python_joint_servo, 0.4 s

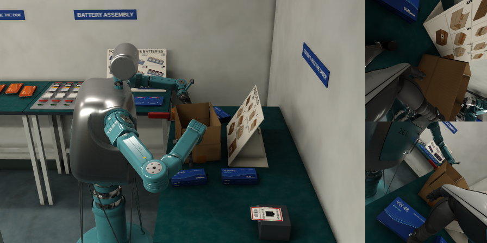R joints 63 68 -45 126 105 -74 -35, 387 -212 126, 0 0 -100, 5 100 0, 96, tips 15 -12 123, 21 106 124, 4 107 125. L joints 57 71 -56 84 147 -76 56, 467 282 143, -26 -94 20, -38 29 88, 96, tips 15 12 123, 22 -106 124, 5 -107 126. Torso joints 222. Base. Camera 117 -1711 1066, 14 88 -45, 99 -17 -1
right.servo_j([1.102, 1.188, -0.786, 2.206, 1.834, -1.291, -0.613])
right.gripper.move(0.096)
right.move_thumb(0.015, -0.012, 0.123)
right.move_index(0.021, 0.106, 0.124)
right.move_middle(0.004, 0.107, 0.125)
left.servo_j([0.989, 1.235, -0.970, 1.461, 2.573, -1.327, 0.983])
left.gripper.move(0.096)
left.move_thumb(0.015, 0.012, 0.123)
left.move_index(0.022, -0.106, 0.124)
left.move_middle(0.005, -0.107, 0.126)
torso.move(0.222)
base.move(0.000, 0.000, 0.000)

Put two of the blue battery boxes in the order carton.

right.servo_j([1.014, 1.189, -0.823, 2.192, 1.762, -1.218, -0.671])
right.move_thumb(0.015, -0.013, 0.122)
right.move_index(0.021, 0.105, 0.124)
right.move_middle(0.004, 0.106, 0.126)
left.move_thumb(0.015, 0.013, 0.123)
left.move_middle(0.004, -0.107, 0.126)
